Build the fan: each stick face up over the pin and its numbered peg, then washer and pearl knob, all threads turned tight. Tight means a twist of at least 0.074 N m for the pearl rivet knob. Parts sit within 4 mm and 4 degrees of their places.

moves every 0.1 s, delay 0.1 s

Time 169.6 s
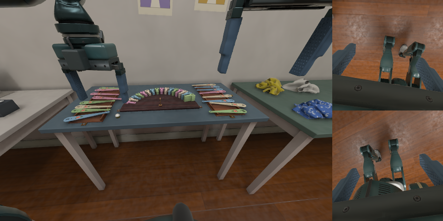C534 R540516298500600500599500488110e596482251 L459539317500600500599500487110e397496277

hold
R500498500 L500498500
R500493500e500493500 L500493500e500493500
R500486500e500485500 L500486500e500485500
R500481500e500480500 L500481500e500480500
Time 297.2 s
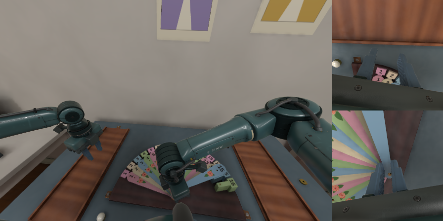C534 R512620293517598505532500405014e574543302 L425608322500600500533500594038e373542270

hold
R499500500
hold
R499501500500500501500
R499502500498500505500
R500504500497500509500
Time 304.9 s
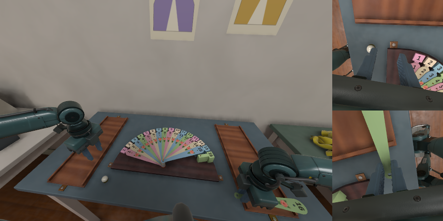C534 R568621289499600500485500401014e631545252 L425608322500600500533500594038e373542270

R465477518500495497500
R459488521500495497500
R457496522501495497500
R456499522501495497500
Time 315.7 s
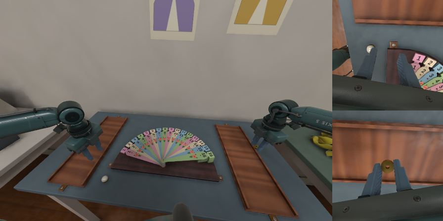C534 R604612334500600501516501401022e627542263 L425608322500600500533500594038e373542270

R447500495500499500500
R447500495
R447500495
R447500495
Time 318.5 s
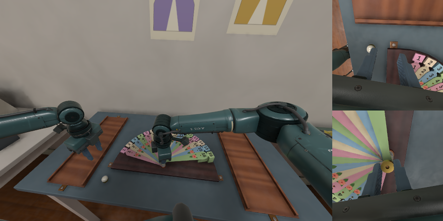C534 R497619322498600507517507402022e570546302 L425608322500600500533500594038e373542270

R500505500496500499500
R499503500493500499500
R499501500494500499500
R500500500
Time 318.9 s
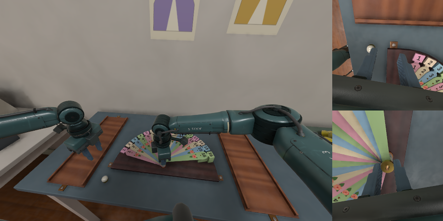C534 R497621322499600500517501401022e568548303 L425608322500600500533500594038e373542270

hold
hold
R500500500500500500518 L502503497
R500498500 L504508494
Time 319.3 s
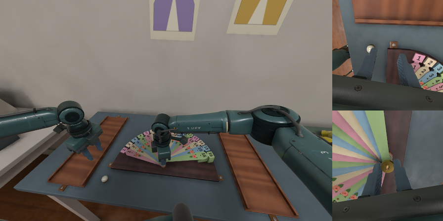C534 R497621322499600499517499402022e568549303 L426608322500600500533500594038e373542270

R501490500 L506513490
R505481500 L508517486
R521479496 L509520483
R536480493 L510523481500501500500
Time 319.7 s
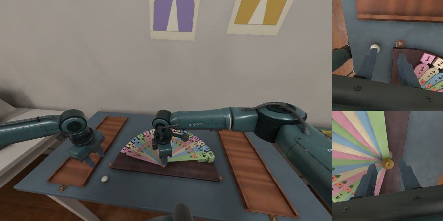C534 R499616322499600499518500402040e569546302 L429615317500600500533500594038e373543269

R545487491 L511523481
R548493490500500500500 L510523482
R549497489 L506524489
R549498490 L503525496
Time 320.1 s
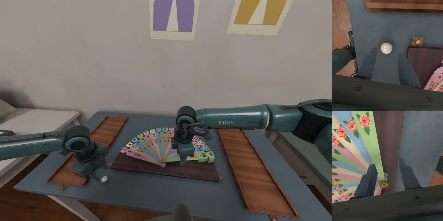C534 R519611318499600500517500402040e588542297 L433625309500600500534500594038e373546270

R549498490e541493475 L501523500
R549498490 L500518500e503501507
R549498489 L499513500
R549498489 L500508501
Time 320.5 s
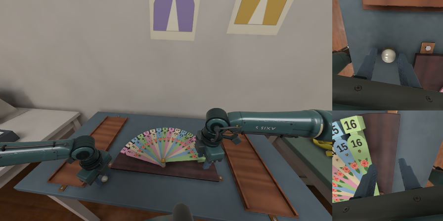C534 R541610313499600500517500402040e607540286 L433635308500600500534500594038e375548273

R549499490 L500504500
R549498490
R549498489
R549498489
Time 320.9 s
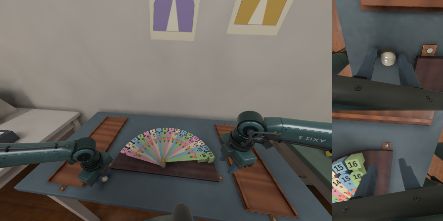C534 R563609309499600500517500402040e623540269 L433636309500600500534500594038e375548274

R548498489
R548498490
R545498491500499499500
R539498492
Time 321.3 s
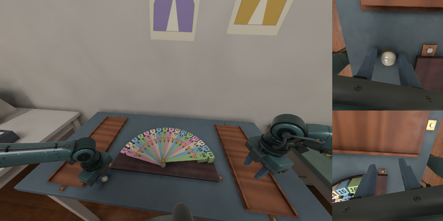C534 R584608304499600500518500402040e632542249 L433636309500600500534500594038e375548274

R528499494
R518500496
R509500498
R503500499
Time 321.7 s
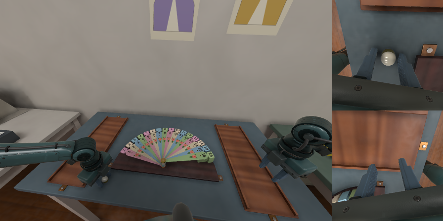C534 R595608302499600501519501402040e635543238 L433636309500600500534500594038e375548274

hold
hold
L500500500500500500462
hold
hold
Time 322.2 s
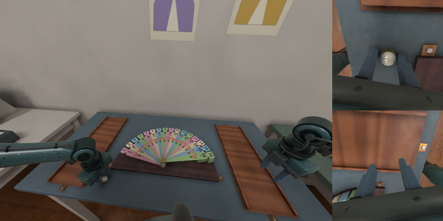C534 R595608302499600500519501402040e635543237 L433636309500600500534500594031e375548274

hold
hold
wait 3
L500498500
L500490500
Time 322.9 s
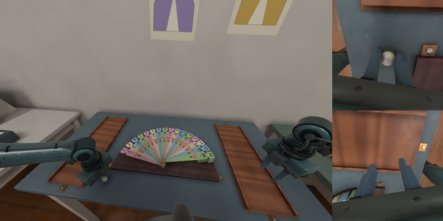C534 R595608302499600500518501402040e635543238 L433636309500600500534500594024e375548274

L501479500
L506467501
L512459502
L523462505
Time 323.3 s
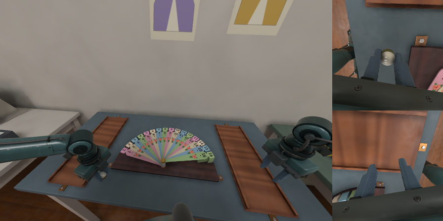C534 R595608302499600500518501402040e635543238 L435625309500600500534500594024e374546272

L534470508
L543482510500499500500e526489542
Re500497500 L547492511e534489546
L548497511500499500500
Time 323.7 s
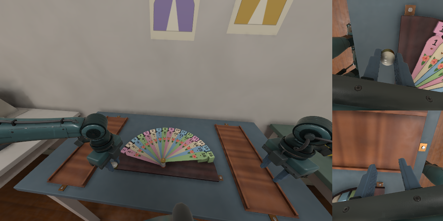C534 R595607302499600500518500402040e635543238 L451613313500600500533500594024e381542284

L549499511
L549500511500499499500
L548500511
L548501511
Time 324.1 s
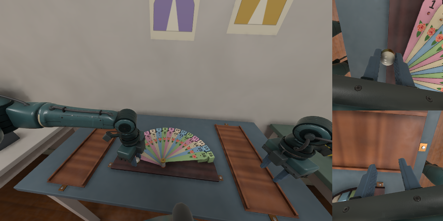C534 R595608302499600500518501402040e635542238 L473613318500600500532500595024e399540302

L548502511500499500500e545500524
L544503510e543501519
L537506508e535503513
L524509506501499499500
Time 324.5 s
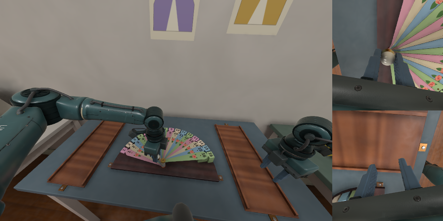C534 R595607302499600500518500402040e635542238 L493614322499600500531501595024e419541313

L512510503
L504507501
hold
hold
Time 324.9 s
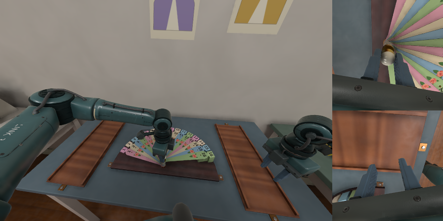C534 R595607302499600500519501402040e635542237 L498617324500600501530499595024e426543315

hold
L499502500
L499503500
L500505500
L500505500500504500500
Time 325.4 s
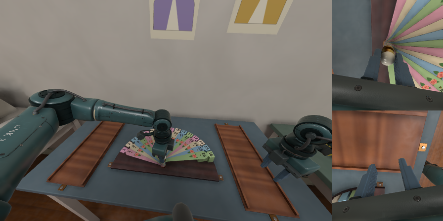C534 R595607302499600500518501402040e635542237 L498618324500600501530499595024e426543315

L500504500499523500500
L500501499499542500500
L500502499500550500500e501499501
L500502499500552500500
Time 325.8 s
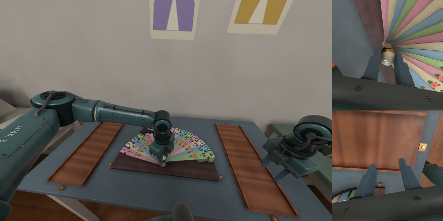C534 R595607302499600500518501402040e635542238 L498619324500600500567500574024e426544315

L500502499500553500500
L500502499500552500500e502497500
L499502499500552500500
L499502499500552500500
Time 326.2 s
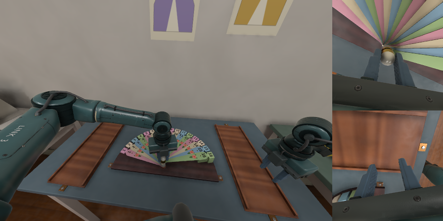C534 R595608302499600500518501402040e635542238 L498620324500600500600500504024e426544315

L499502499500553500500
L499502499500552500500e502499500
L499502499500552501500
L499502499500552501500
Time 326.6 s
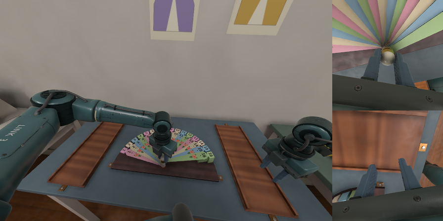C534 R595608302499600500518501402040e635542238 L498619324500600500572500431024e426543315

L499502499500552500500e500498500
L499502499500552500500
L499502499500552501500
L499502500500552500500e501499500
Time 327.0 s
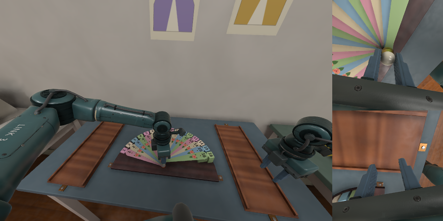C534 R595608302499600500518501402040e635542238 L498620324500600500501500400024e426543315

L499502500500552500500
L499502500501552500500
L499502500501552500500e500499500
L499502500500552500500
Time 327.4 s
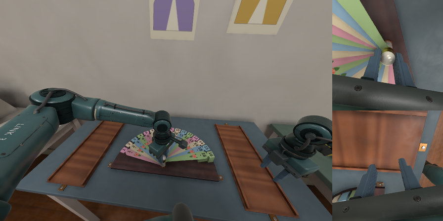C534 R595607302499600500518501402040e635542238 L498619324500600500429500429024e426542315

L499502500500553500500
L499502500501552500500e501497500
L499502500501552500500
L500502500500552500500
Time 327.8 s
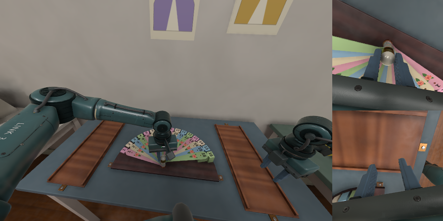C534 R595607302499600500518501402040e635542238 L498619324500600500400500502024e427541315

L500502500500552500500
L500502500500552500500e500498500
L500502500500552500500
L500502500500549500500
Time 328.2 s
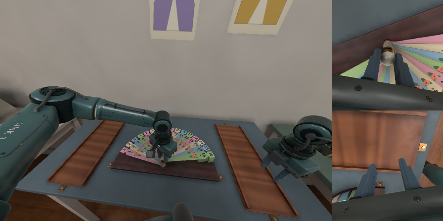C534 R595607302499600500518501402040e635542238 L498619324500600500431500573024e427541315

L500502500500530500500
L500502500500510500500
hold
L500502500500500500500
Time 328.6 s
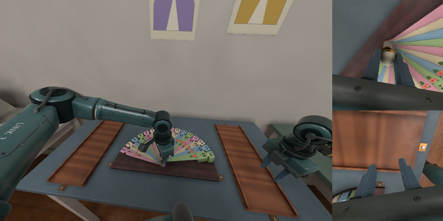C534 R595607302499600500518501402040e635542238 L498619324500600500463500593024e427541315

L500500500
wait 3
L500501500500475500510
L500502500500451500508
L500502500500443500500e500500500
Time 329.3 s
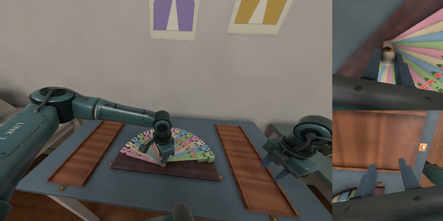C534 R595607302499600500518501402040e635542238 L498619324500600500449500586027e427542315

L500500501500442500500
L500499500500442500500
L500500500500442500500e500500500
L500500500500442500500
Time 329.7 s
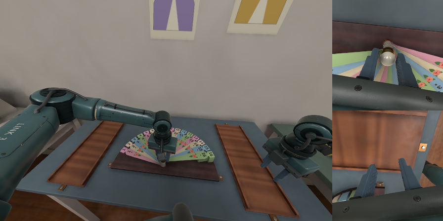C534 R595607302499600500518501402040e635542238 L498619324500600500401500516032e426542315

L500500500500442500500
L500500500500442500500e500500500
L500499500500442500500
L500499500500442500500
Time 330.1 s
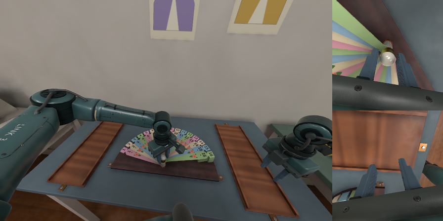C534 R595607302499600500518501402040e635542238 L498619324500600501426500433032e426542315

L500500500499443500500e500500500
L500501500499442500500
L500500500500442500500
L500500500500442500500e500502500
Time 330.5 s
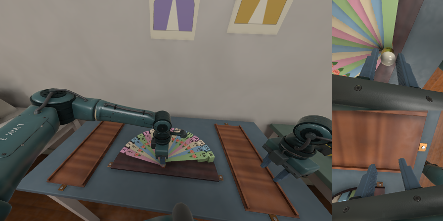C534 R595607302499600500518501402040e635542238 L498619324500600500505500400032e426543315

L500500500500442500500
L500500500500442500500e501500500
L500500500500442500500
L500500500500442500500
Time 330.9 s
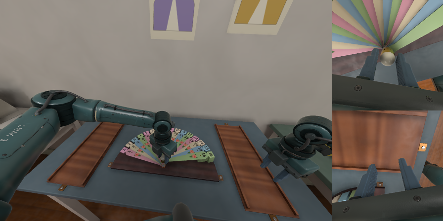C534 R595607302499600500518500402040e635542238 L498619324500600500580500441032e426543315

L499500500499442500500e500501500
L500500500499443500500
L500500500500443500500
L500500500500442500500e499501500
